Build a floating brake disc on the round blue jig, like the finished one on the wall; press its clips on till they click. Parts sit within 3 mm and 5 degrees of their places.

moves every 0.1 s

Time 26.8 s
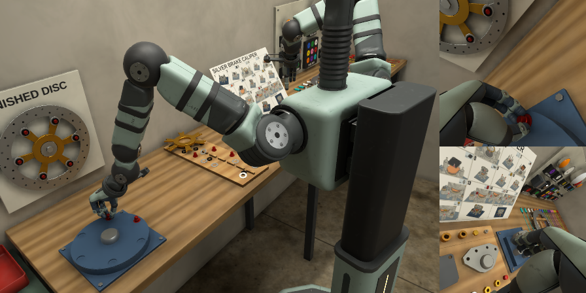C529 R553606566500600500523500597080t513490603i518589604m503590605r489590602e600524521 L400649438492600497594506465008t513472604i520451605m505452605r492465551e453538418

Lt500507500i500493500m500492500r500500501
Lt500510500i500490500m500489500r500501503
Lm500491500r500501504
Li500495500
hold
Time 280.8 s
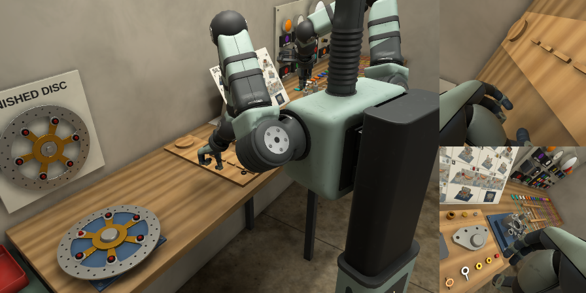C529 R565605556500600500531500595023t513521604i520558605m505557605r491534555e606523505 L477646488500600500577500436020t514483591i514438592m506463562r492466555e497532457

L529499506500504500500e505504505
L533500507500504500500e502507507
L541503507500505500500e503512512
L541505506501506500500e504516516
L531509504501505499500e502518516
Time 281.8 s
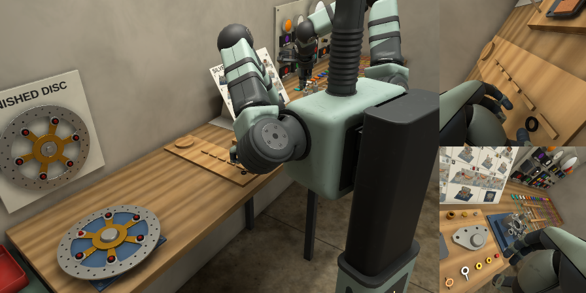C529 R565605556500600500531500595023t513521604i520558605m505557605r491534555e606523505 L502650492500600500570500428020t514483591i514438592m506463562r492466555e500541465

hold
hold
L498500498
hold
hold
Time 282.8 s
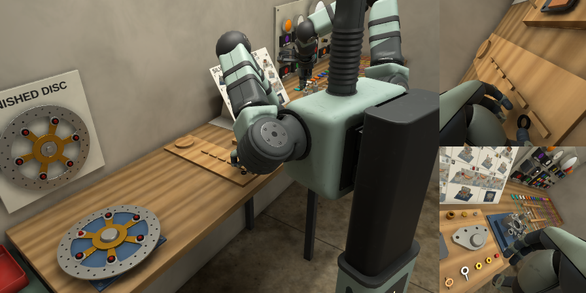C529 R565605556500600500531500595023t513521604i520558605m505557605r491534555e606523505 L502654492500600500569500428020t514483591i514438592m506463562r492466555e499546468

L500511498e494515507
L500509499e494514506
L500505499e495508503
Le498504501
Lt499499500
hold
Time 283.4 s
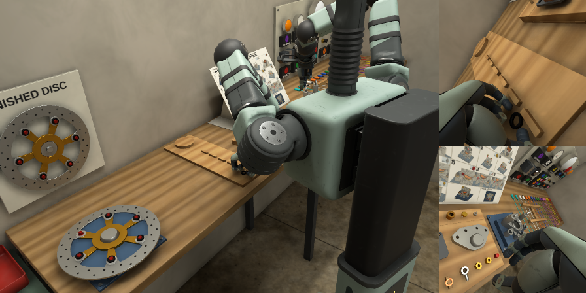C529 R565605556500600500531500595023t513521604i520558605m505557605r491534555e606523505 L502658492500600500570500428019t514483591i514439591m506463562r492466555e497551471

Lt500498500i500501501
Lt500495500i500504501
hold
Li500505501
Lt501498500i501505500
Lt501498500i501505500
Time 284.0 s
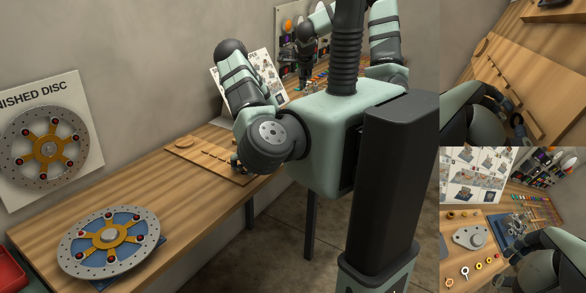C529 R565605556500600500531500595023t513521604i520558605m505557605r491534555e606523505 L502658492500600500570500428013t514478591i514442592m506463562r492466555e497551471

Li501505500
Lt500498500i500505501
Lt500497500i500504501
Li500505501
Lt500499499i501502499
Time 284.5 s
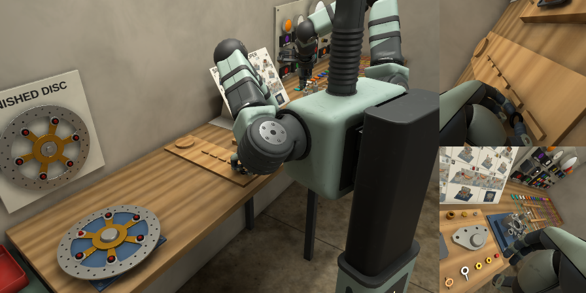C529 R565605556500600500531500595023t513521604i520558605m505557605r491534555e606523505 L502657492500600500570500428008t515476591i515447592m506463562r492466555e497551471

Lt500495497i501506497m500500498r500500498
Lt501491495i502508495m500500497
L501497498r500500498e495499498
L501492498t501490496i501509496m500500497r500500498e492497496
L499485498m500500497r500500498e492490492
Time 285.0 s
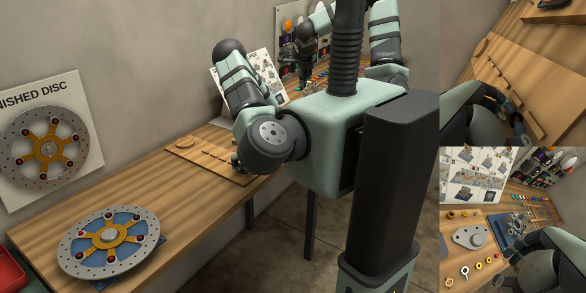C529 R565605556500600500531500595023t513521604i520558605m505557605r491534555e606523505 L502656492500600500570500428007t514476590i515448591m506463559r492466553e496550470

L496480498r500500498e491484488
L484478496m500500497r500500498e479481481
L469480492e465482473
L456488489500500500500m500500498r500500498e454490468
L449496487e447499464
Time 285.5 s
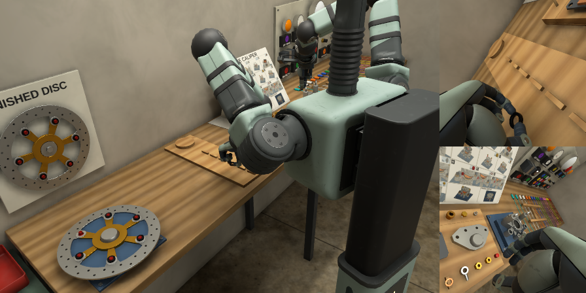C529 R565605556500600500531500595023t513521604i520558605m505557605r491534555e606523505 L493647490500600500570500428007t514476591i515448591m506463555r492466550e481542458

L447499485m500499498r500499498e446503458
L449499483500499500500e449506452
L451499481
L452500479
L452499478r500499499
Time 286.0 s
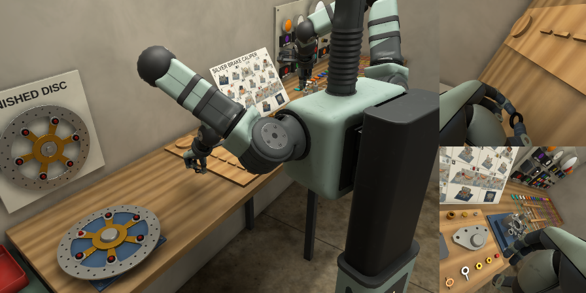C529 R565605556500600500531500595023t513521604i520558605m505557605r491534555e606523505 L461646481500600500570499429008t514476591i515448591m506462553r492465548e453545431

L453499477
L454499476500499501500
L455499475
L456499473e492529439
L457499471e497534439
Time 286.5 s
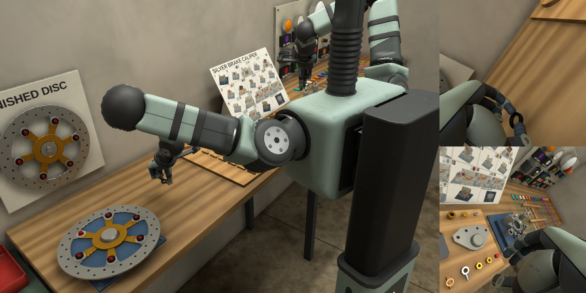C529 R565605556500600500531500595023t513521604i520558605m505557605r491534555e606523505 L434646469500600500571500430008t514476591i515448591m506462553r492464547e443556396

L458499468e503535445
L461498468e506539453
L469499473500499501500e507546462
L478499480e507564473
L482498483e508568484
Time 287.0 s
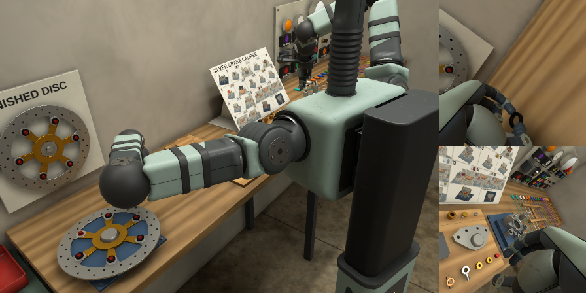C529 R565605556500600500531500595023t513521604i520558605m505557605r491534555e606523505 L414646454500600500572500430008t514476591i515448591m506462553r492464547e445583372

L480499479e510548490
L473500470e511526489
L468498463e511511487
L466498459e509502488
L467498459e506500492
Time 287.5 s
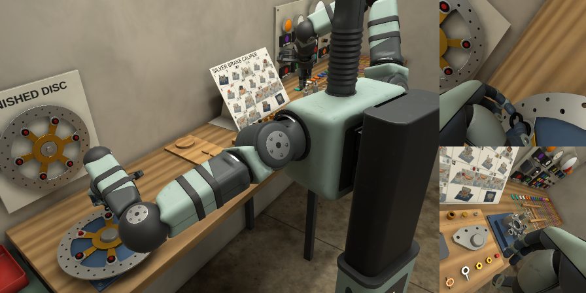C529 R565605556500600500531500595023t513521604i520558605m505557605r491534555e606523505 L398647438500600500572500430008t514476591i515448591m506462553r492464547e451599365

L470499461
L474500465
L481503473499499500500
L489504482
L496501492
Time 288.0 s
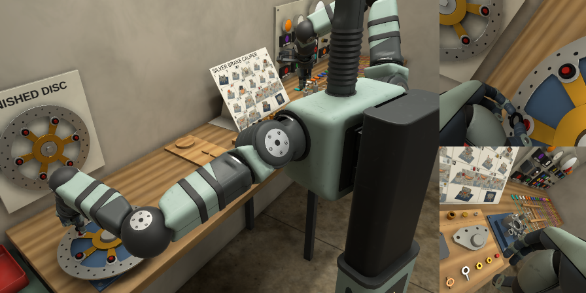C529 R564605556500600500531500595023t513521604i520558605m505557605r491534555e606523505 L385648421500600500572500431008t514476591i515448591m506462553r492464547e453599363

L500499498
hold
hold
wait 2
L502499500
L503498501
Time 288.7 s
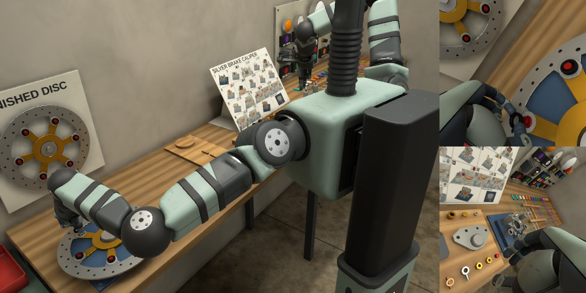C529 R565605556500600500531500595023t513521604i520558605m505557605r491534555e606523505 L384648421500600500572500431008t514476591i515448591m506462553r492464547e453599363

hold
L502499500
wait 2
L503501500
L504503501
L503504501
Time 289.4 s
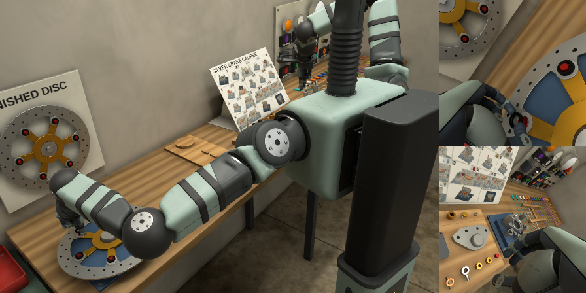C529 R565605556500600500531500595023t513521604i520558605m505557605r491534555e606523505 L385649421500600499572500431008t514476591i515448591m506462553r492464547e453600362

L502504500
L502505499
L502505499
hold
hold
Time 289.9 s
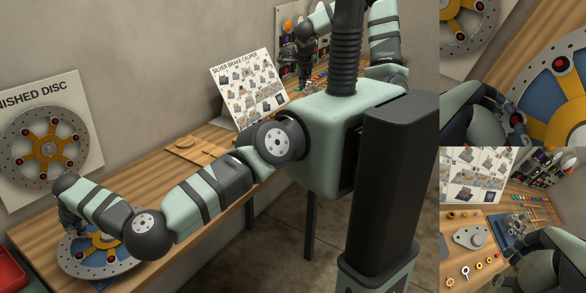C529 R565605556500600500531500595023t513521604i520558605m505557605r491534555e606523505 L386652421500600500572500431008t514476591i515448591m506462553r492464547e454601362

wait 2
Lt501492497i501508497
Lt501497499i501503499
L501499500t500501500i500499500
hold
Lt500501500
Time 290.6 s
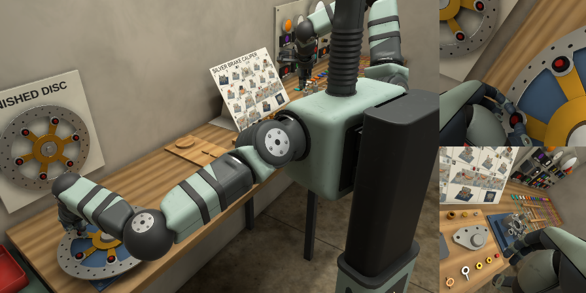C529 R565605556500600500531500595023t513521604i520558605m505557605r491534555e606523505 L385652421500600499572500431009t514476591i515447591m506462553r492464547e454601362

Lt500502500i500499500
Lt499503500i499497500
Lt499507500i499492500m500501502r500501502
Lt499505500m500501506r500501504
Lt500503500m500502506r500501504
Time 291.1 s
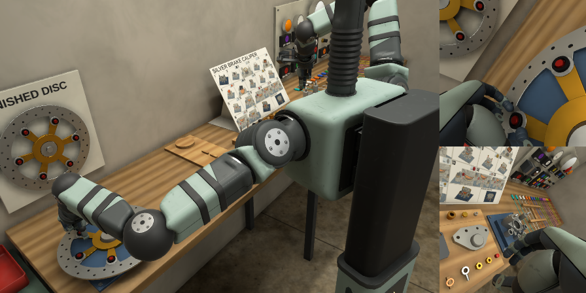C529 R565605556500600500531500595023t513521604i520558605m505557605r491534555e606523505 L385652421500600499572500431018t514483591i514440592m506463555r492465549e454601362

L501498499m500501506r500501505
L501491499m500500504r500501504
L502484500r500501504
L502482500
L502484500m499500501
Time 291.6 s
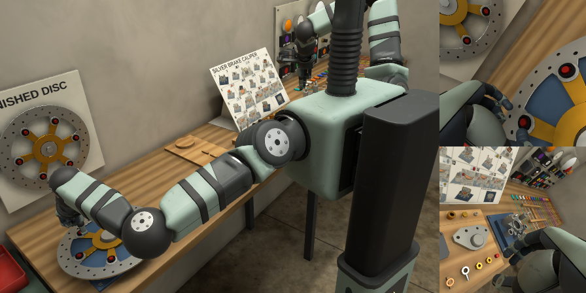C529 R565605556500600500531500595023t513521604i520558605m505557605r491534555e606523505 L385647421500600500572500431019t514483591i514439592m506464561r492466555e453599362

L501490500
hold
hold
hold
hold
Le500493498
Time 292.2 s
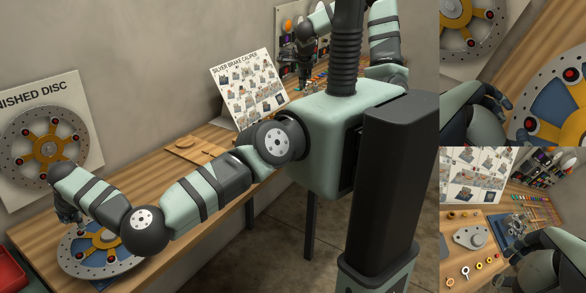C529 R565605556500600500531500595023t513521604i520558605m505557605r491534555e606523505 L385644421500600500572500431019t514483591i514439592m505464562r492466555e453598363

Le500489497
L502499500e500487497
Le500487497
Le500489498
L502499501e499489499
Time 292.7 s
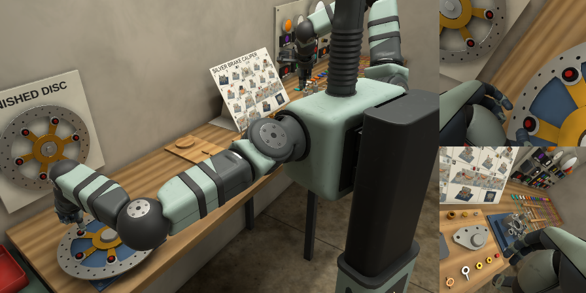C529 R565605556500600500531500595023t513521604i520558605m505557605r491534555e606523505 L385644421500600499572500431019t514483591i514439592m505464562r492466555e453592361

Le499489499
Le498491500
L501499500e498491500
Le499492500
Le499492500
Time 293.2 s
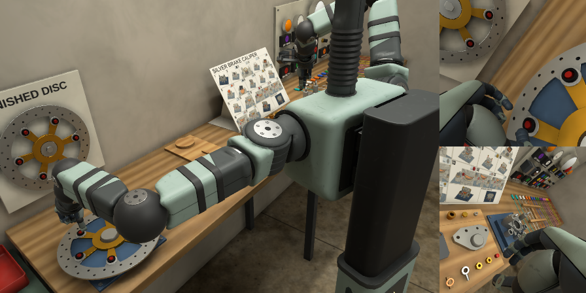C529 R565605556500600500531500595023t513521604i520558605m505557605r491534555e606523505 L385644421500600499572500431019t514483591i514439592m505464562r492466555e453587360

L502499500501500500500
Re499501501 Le499491500
hold
Re499502500 Le499491502
L501499500500500500500
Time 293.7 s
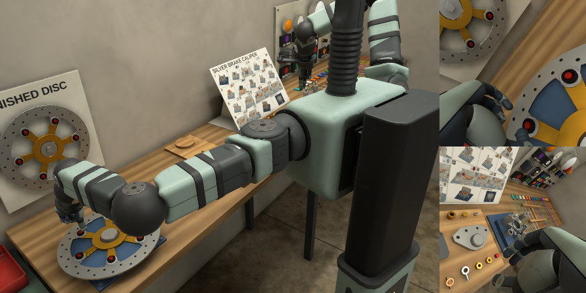C529 R565605556500600500531500595023t513521604i520558605m505557605r491534555e606523506 L385644422500600500572500431019t514483591i514439592m505464562r492466555e453583360

Re499501501 Le499491502
hold
L502500499e500491502
Le499489503
hold
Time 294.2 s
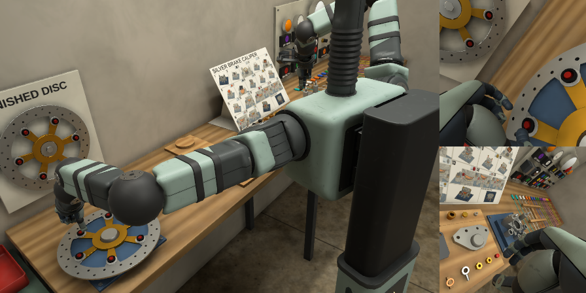C529 R565605556500600500531500595023t513521604i520558605m505557605r491534555e607523506 L385644421500600500572500431019t514483591i514439592m505464562r492466555e453578361

Le499491503
L502499499e499486504
L502500499e499487504
Le499489504
Le499490504
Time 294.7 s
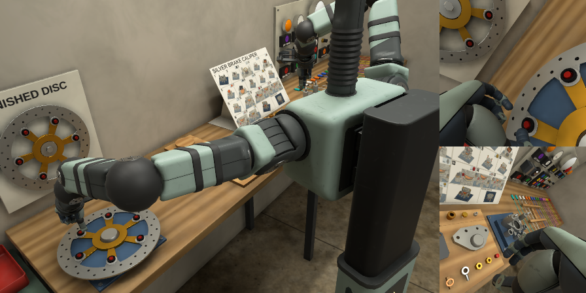C529 R565605556500600500531500595023t513521604i520558605m505557605r491534555e607523506 L385644421500600500572500431019t514483591i514439592m505464562r492466555e453571362

L502500499e499488505
Le498486507
Le498486508
Le498485510
Le498486510
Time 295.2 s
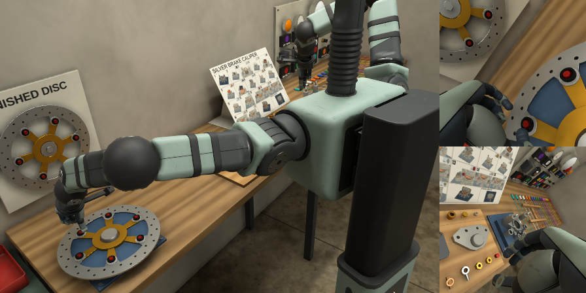C529 R565605556500600500531500595023t513521604i520558605m505557605r491534555e607523506 L385644421500600499572500431019t514483591i514439592m505464562r492466555e452563366

hold
hold
hold
hold
Lt500502504i500496506m500500505
Lt500509511i501487512m499495521
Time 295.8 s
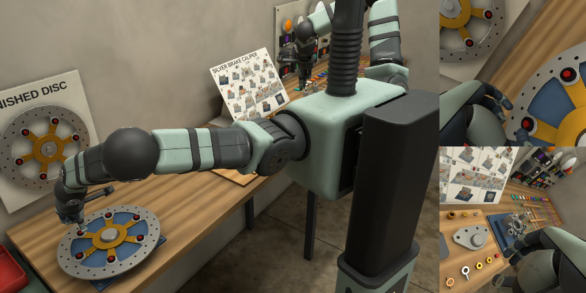C529 R565605556500600500531500595023t513521604i520558605m505557605r491534555e607523506 L385644421500600500572500431019t514483591i514439592m505464562r492466555e452561367

Lt500520513i503478512m499474538
Lt499524508i504480507m501454536
Lm503456523
Li502496499m500465506
Lt500504499i502498499m500484500
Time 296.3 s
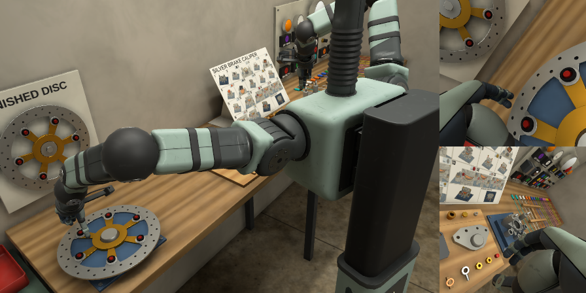C529 R565605556500600500531500595023t513521604i520558605m505557605r491534555e607523506 L385644421500600500572500431080t513509603i518413605m506418606r492466555e452561367

hold
hold
Lt500494501i501505501m500502500
L502498499t500490501i501509501m500505500
Lt500490501i500509501m500505500
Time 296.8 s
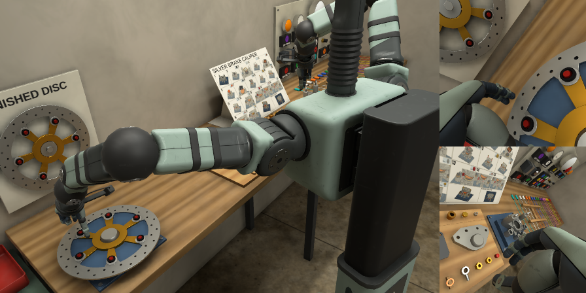C529 R565605556500600500531500595023t513521604i520558605m505557605r491534555e607523506 L385644421500600500572500431078t513505604i520416605m505413605r492466555e452561367

L501497499t499492500i500507500m500505500
Lt499493500i500506500m500505500
L501497500t500493500i500506500m500505500
Lt500493500i500507500m500505500
L501497499t500494500i500506500m500505500
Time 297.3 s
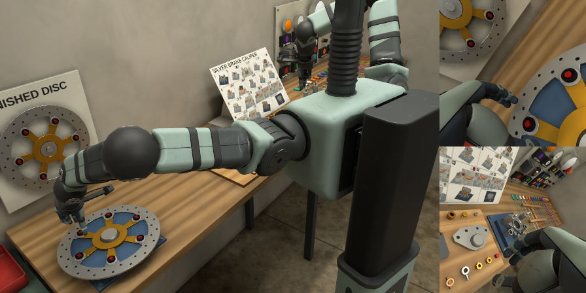C529 R565605556500600500531500595023t513521604i520558605m505557605r491534555e607523506 L385643421500600500572500431056t513493604i520428605m505421605r492466555e452561367

Lt500494500i500506500m500505500
L501497499t500495500i500506500m500505500
Lt500496500i500505500m500505500
L501497499t500496500i500505500m500505500
L501497499t500496500i500505500m500505500
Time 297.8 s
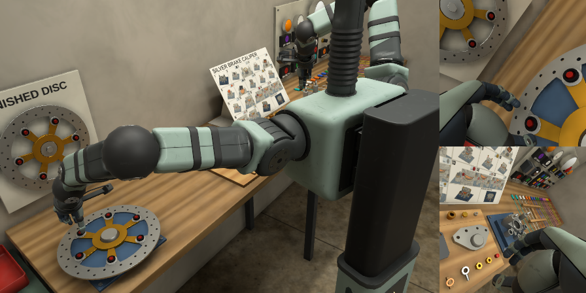C529 R565605556500600500531500595023t513521604i520558605m505557605r491534555e607523506 L385642421500600500572500431041t513486604i520436605m505429605r492466555e453560367

Li500504500m500505500
Lt500497500i500504500m500505500
L501499499t500497500i500504500m500505500
L501500499t500497500i500504500m500505500
Lt500497500i500504500m500505500
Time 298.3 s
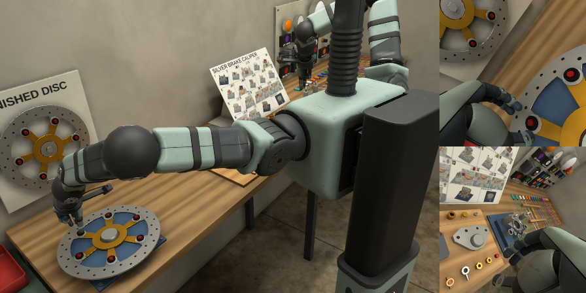C529 R565605556500600500531500595023t513521604i520558605m505557605r491534555e607523506 L385642421500600500572500431030t513482604i520442605m505436605r492466555e453560367

L502501500t500497500i500504500m500505500
Lt500497500i500504500m500505500
L502501499t500497500i500504500m500505500
Lt500497500i500504500m500505500
L501500500t500497500i500504500m500505500
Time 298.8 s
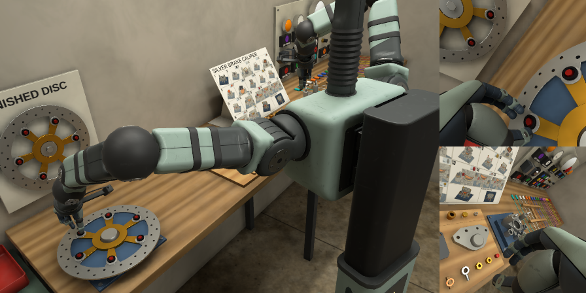C529 R565605556500600500531500595023t513521604i520558605m505557605r491534555e607523506 L385643420500600500572500431019t513478604i520448605m505444605r492466555e453561367

Lt500496500i500504500m500505500
Li500504500m500505500
L502500499t500496500m500505500
Lt500496500m500505500
L501500500t500496500
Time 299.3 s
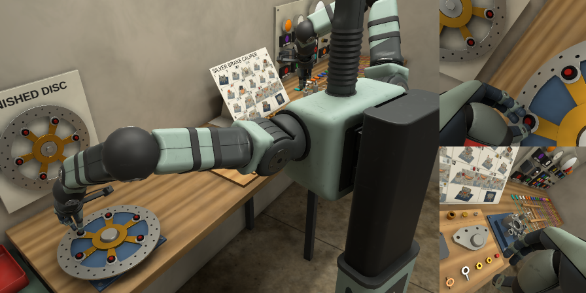C529 R565605556500600500531500595023t513521604i520558605m505557605r491534555e607523506 L385644420500600500572500431008t513473604i520453605m505451605r492466555e452561367

Lt500496500
Lt500497499i500502499m500502499
Lt501485494i498508497m500508496r500500498
Lt500499500i500500501m501500500r499500500
Lt501493498i499502500m500503499r500500499
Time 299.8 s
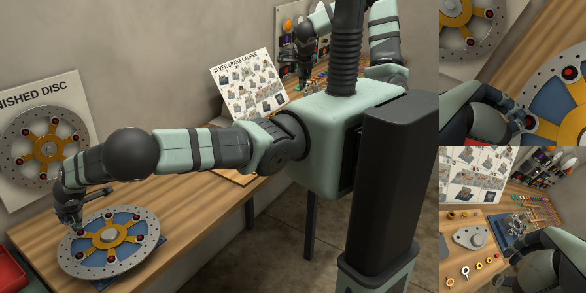C529 R565605556500600500531500595023t513521604i520558605m505557605r491534555e607523506 L385644421500600500572500431000t513465603i519455605m506456604r491466555e452561367

Lt501491497i499504498m499504498r500500497
Lt500503502i501498500m500498501r500500501
hold
hold
Lm500498501
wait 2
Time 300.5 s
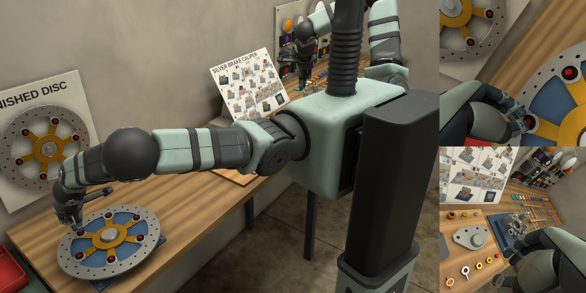C529 R565605556500600500531500595023t513521604i520558605m505557605r491534555e607523506 L385644421500600500572500431002t513468605i520453605m505453605r491466556e452561367

L502501500
L502504500
L502506500e497502503
L502506499
L502506499
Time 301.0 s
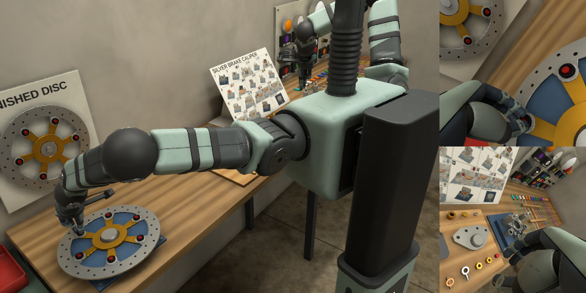C529 R565605556500600500531500595023t513521604i520558605m505557605r491534555e607523506 L385646421499600500572500431002t513468605i520453605m505453605r491466556e452562368

L503510498500500499500
L503515497i500499501
L503520496
L504520496
Lm500498501
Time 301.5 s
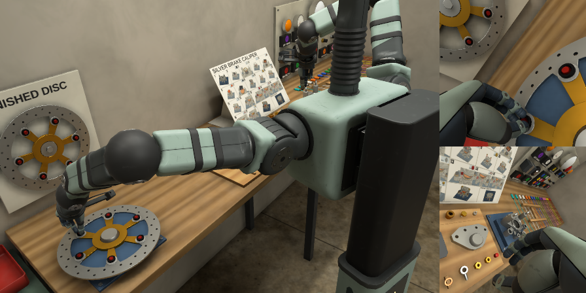C529 R566605556500600500531500595023t513521604i520558605m505557605r491534555e606523506 L385646421497600501572503431002t513469605i520454605m505454605r491466556e451563368

Li500498501
Li500497501
L503513496t500500499m500497501
L502505497m500497502
L502499498i501497502
L502492498499499499500i501497501
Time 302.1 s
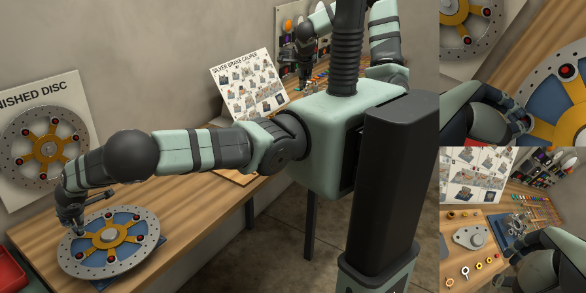C529 R565606556500600500531500595023t513521604i520558605m505557605r491534555e606523506 L385646421500600500572500430003t512468604i520453605m505453605r491466556e452562367

L503488494500494500500t500500501
L505488490500489501500i500500499m500501500
L508492487500486500500i500502500m500501499
L508496485500484500500i500502500
L507499483500482500500m500501499e506490499
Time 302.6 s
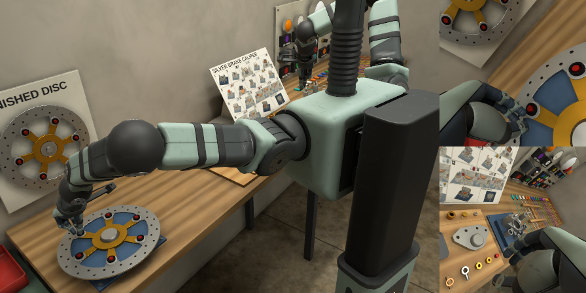C529 R565605556500600500531500595023t513521604i520558605m505557605r491534555e607523506 L387642415500600500585500447004t512469605i520452606m505452606r491466556e456557365

L507500483500482500500
L507499484499483500500
L508499484499483500500i500500499
L508499484500482501500
L507499484500483501500
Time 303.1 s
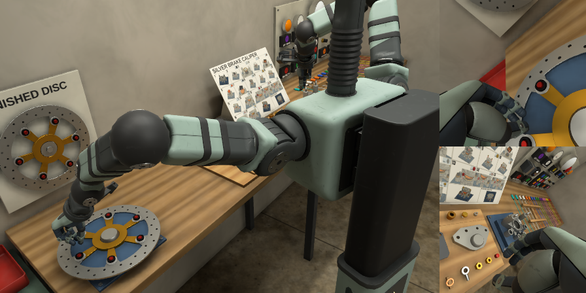C529 R565605556500600500531500595023t513521604i520558605m505557605r491534555e606523506 L390642406500600500598500479003t512469605i520453605m505453605r491466556e459553364

L507502484500488500500
L506506485500493499500
L505505491500496500500
hold
hold
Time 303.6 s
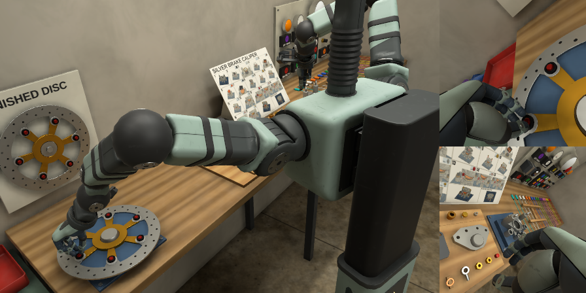C529 R565605556500600500531500595023t513521604i520558605m505557605r491534555e606523506 L392644400500600500600500493003t512469605i520453605m505453605r491466556e460552363

L501499500
hold
L501501499
L501502499
L501504499
L501506499
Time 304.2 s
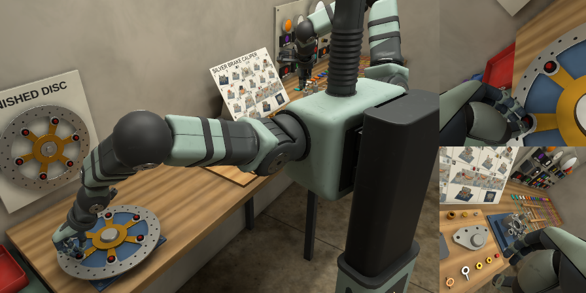C529 R565605556500600500531500595023t513521604i520558605m505557605r491534555e606523506 L392646400500600500600500493003t512469605i520453605m505453605r491466556e459553363

L502508499
L503509499
L504514498i500499501e494506503
L504519498e493508503
L504519497m500499501e494508502
